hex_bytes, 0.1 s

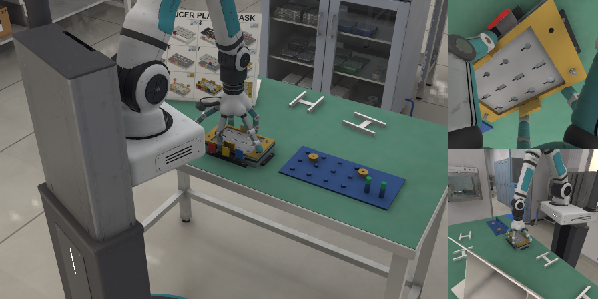R 16 880 1383, -2 100 0, 53 1 85, 117, tips 0 -63 149, 112 -36 129, 39 56 148, -39 56 148, -112 -37 130. Base. Camera 919, 0 56 83, 100 1 0

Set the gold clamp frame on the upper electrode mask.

8008007F880080080058A8007B980080080080080D82E8007ED82780080880180E800800800
